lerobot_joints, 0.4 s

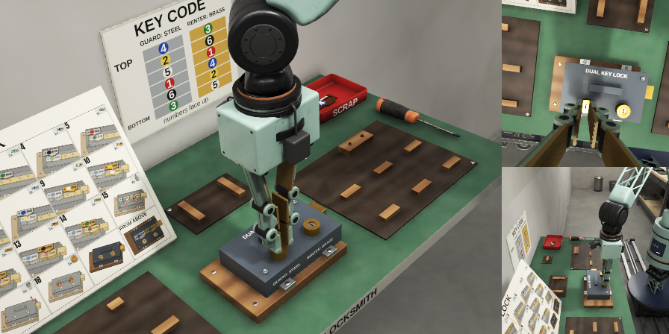R joints -15 41 96 0 43 47, 817 208 105, 0 -1 -100, -52 -85 0, 12. Torso joints 89. Base. Camera 620 887 750, 26 -77 -59, -96 -26 -8
{"j1.pos": -14.9, "j2.pos": 41.1, "j3.pos": 96.1, "j4.pos": -0.5, "j5.pos": 42.8, "j6.pos": 46.7, "grip.pos": 7, "t1.pos": 89.3, "forward.pos": 0.0, "left.pos": 0.0, "turn_left.pos": 0.0}

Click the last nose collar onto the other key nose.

{"j1.pos": -14.6, "j2.pos": 41.2, "j3.pos": 96.3, "j4.pos": 0.2, "j5.pos": 42.3, "j6.pos": 45.9, "grip.pos": 7, "t1.pos": 89.3, "forward.pos": 0.1, "left.pos": 0.1, "turn_left.pos": 0.0}
